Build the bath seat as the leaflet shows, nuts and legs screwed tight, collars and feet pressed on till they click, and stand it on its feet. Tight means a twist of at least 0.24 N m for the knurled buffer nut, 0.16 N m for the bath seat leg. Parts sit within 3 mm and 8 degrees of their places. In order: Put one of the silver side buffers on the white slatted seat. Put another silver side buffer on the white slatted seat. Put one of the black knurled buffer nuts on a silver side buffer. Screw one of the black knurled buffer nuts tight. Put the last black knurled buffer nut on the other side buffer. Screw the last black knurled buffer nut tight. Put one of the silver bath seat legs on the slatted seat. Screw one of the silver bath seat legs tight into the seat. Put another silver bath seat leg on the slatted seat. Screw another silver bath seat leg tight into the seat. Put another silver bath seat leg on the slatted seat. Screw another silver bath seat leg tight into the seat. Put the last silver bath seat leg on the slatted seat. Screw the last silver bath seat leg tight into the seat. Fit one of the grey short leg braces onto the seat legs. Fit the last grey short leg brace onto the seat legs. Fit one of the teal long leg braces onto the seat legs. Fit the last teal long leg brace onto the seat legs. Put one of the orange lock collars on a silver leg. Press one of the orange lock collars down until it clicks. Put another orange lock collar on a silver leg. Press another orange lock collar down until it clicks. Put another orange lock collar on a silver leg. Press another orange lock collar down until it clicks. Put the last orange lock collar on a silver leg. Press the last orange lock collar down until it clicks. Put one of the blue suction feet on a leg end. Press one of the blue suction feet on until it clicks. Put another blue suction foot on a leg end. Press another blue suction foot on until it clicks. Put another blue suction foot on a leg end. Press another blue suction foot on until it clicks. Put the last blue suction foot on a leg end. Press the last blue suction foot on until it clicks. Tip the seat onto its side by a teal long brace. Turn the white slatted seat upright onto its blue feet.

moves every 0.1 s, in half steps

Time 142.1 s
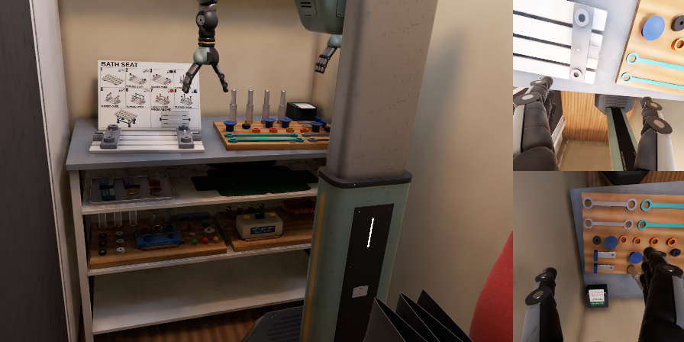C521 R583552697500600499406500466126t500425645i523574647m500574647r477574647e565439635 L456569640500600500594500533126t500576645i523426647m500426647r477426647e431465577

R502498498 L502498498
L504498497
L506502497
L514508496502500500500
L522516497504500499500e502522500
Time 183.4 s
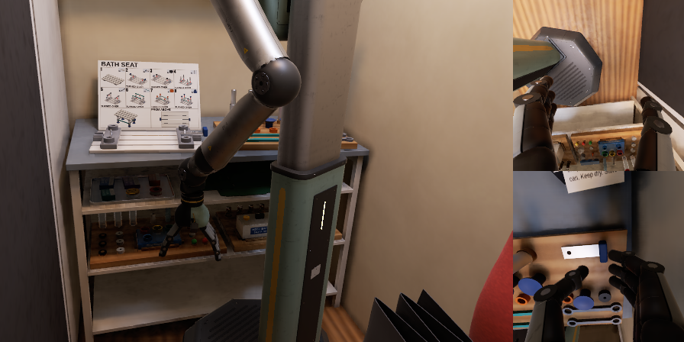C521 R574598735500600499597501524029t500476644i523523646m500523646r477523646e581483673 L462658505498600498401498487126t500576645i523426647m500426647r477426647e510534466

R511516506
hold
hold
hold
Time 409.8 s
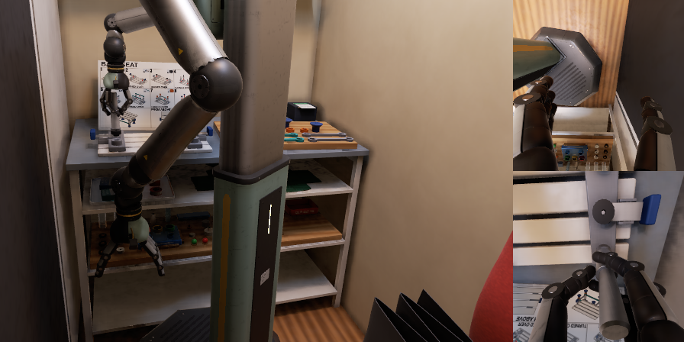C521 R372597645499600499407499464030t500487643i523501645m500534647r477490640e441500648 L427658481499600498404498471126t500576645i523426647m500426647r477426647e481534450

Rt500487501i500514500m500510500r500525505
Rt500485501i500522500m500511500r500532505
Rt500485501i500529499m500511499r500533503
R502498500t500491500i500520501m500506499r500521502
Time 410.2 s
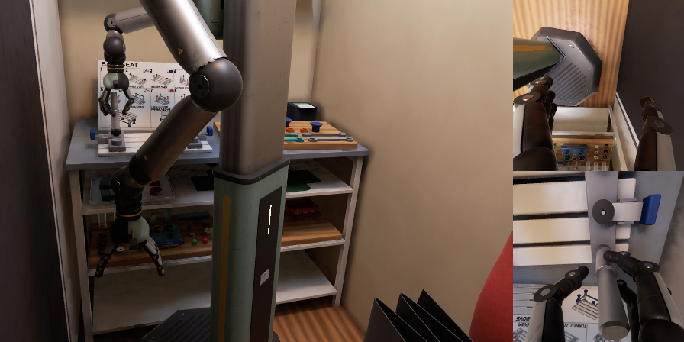C521 R372597645499600499407499464053t500474644i523521645m500545647r477518645e441500648 L427658481499600498404498471126t500576645i523426647m500426647r477426647e481534450

Rt500495500i500510501m500502499r500513501
Rm500499500r500504501
Ri500499501m500498500
Rm500497501r500500501
Rm500497500
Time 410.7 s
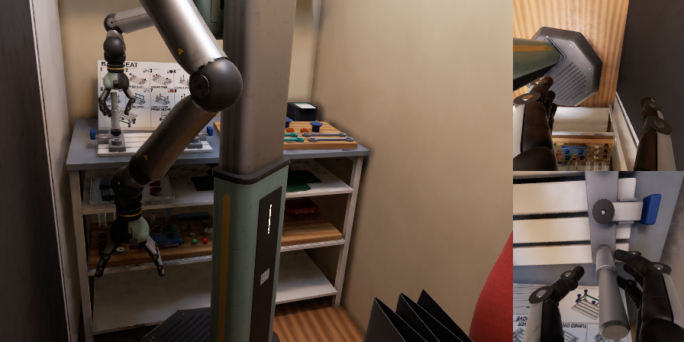C521 R372597645499600499407499464059t500469644i523531646m500545647r477530646e441500648 L427658481499600498404498471126t500576645i523426647m500426647r477426647e481534450

Rm500497500
Rm500497500
Rm500497500
Rm500496500
hold
Rm500496500
hold
Rm500497500
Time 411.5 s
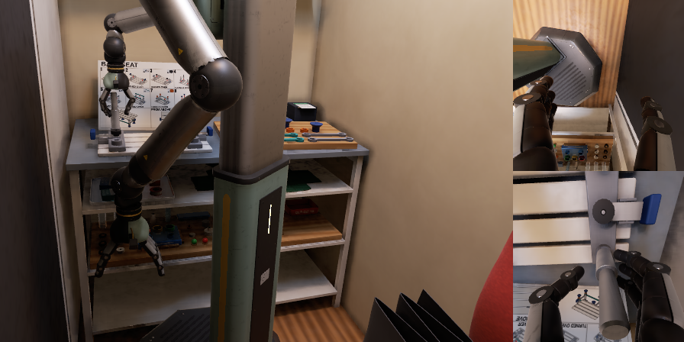C521 R372597645499600499407499464051t500469644i523530646m500538646r477530647e441500648 L427658481499600498404498471126t500576645i523426647m500426647r477426647e481534450

Rm500497500
Rm500496500
Rm500496500
R502496498m500496500
R500476498m500497500
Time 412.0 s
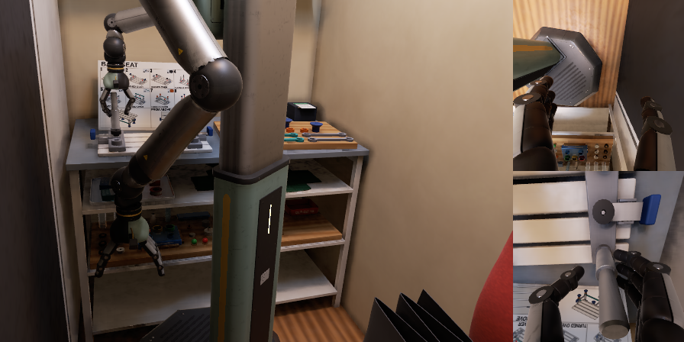C521 R372597645500600499407499464047t500469644i523530646m500534647r477530647e441500648 L427658481499600498404498471126t500576645i523426647m500426647r477426647e481534450

R500450500m500497500e500464514
R500418500502502500500e497430523
R502396500502500500500m500498500e496404525
R522390511500488498500m500498500e517394532
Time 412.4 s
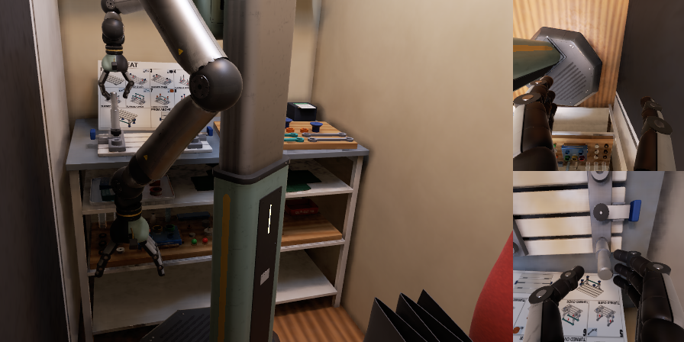C521 R373578646499600500407499463045t500469645i523530646m500532647r477530647e441486652 L427658481499600498404498471126t500576645i523426647m500426647r477426647e481534450

R553400528500476498500m500498500e541390542
R586432545500462498500e570400546
R610466558500450498500e592436548
R621488564498444498500e608468546
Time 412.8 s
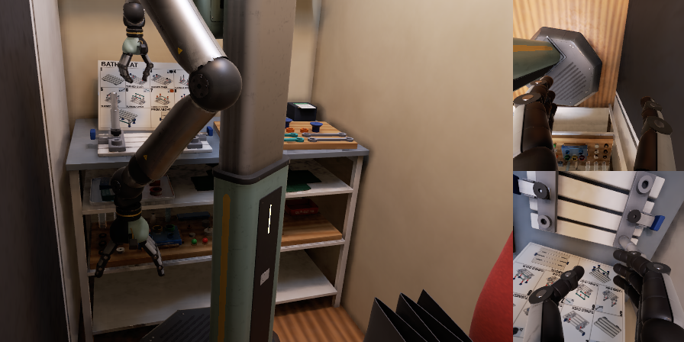C521 R392566657500600501423501436044t500469645i523530646m500530647r477530647e456466663 L427658481499600498404498471126t500576645i523426647m500426647r477426647e481534450

R621496564498444498500e611480538
R621498564500444498500
R617498563500444498500
R619500563500444498500
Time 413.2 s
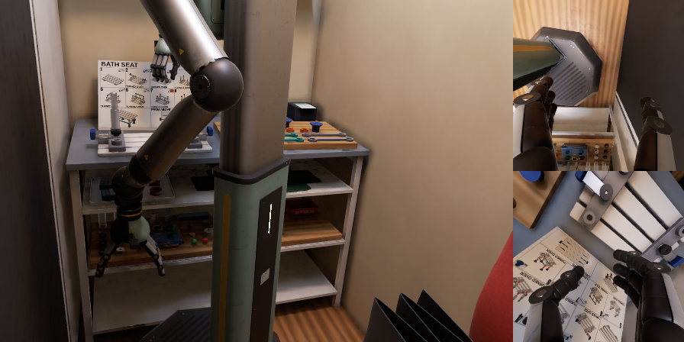C521 R418566672500600500457500410044t500469645i523530646m500530647r477530647e481463670 L428658481499600498404498471126t500576645i523426647m500426647r477426647e481534450

R621500562500442498500
R621500562500442498500
R619500563500444500500
R619498563500444500500
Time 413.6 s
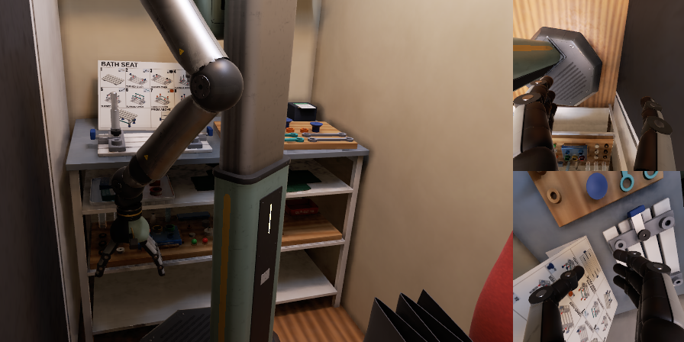C521 R444566686500600500498500400044t500469645i523530646m500530647r477530647e507466670 L428658481499600498404498471126t500576645i523426647m500426647r477426647e481534450

R619500563500442498500
R619500561500442498500
R621500562502442498500
R617502561502444500500
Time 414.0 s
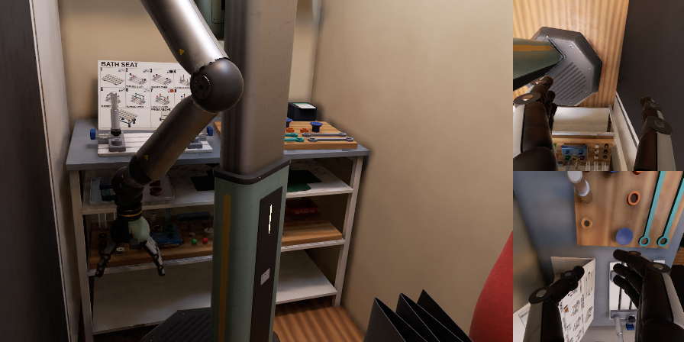C521 R470567701500600500541500409044t500469645i523530646m500530647r477530647e526471665 L428658481499600498404498471126t500576645i523426647m500426647r477426647e481534450

R617504561500444500500
R608512556500446498500
R597520552502452498500
R568526536502466498500
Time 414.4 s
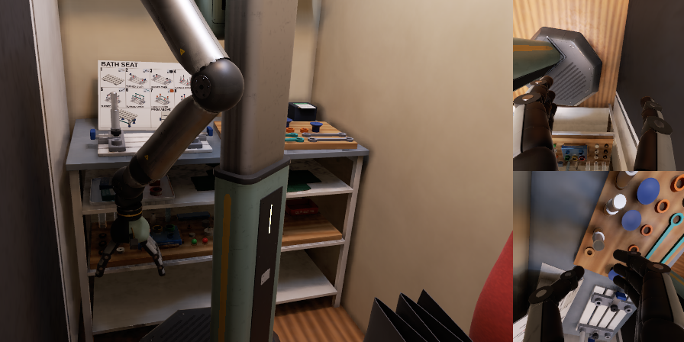C521 R493571714500600500571500430044t500469645i523530646m500530647r477530647e535474660 L428658481499600498404498471126t500576645i523426647m500426647r477426647e481534450

R540530520502480500500
R517520507502490500500
hold
hold
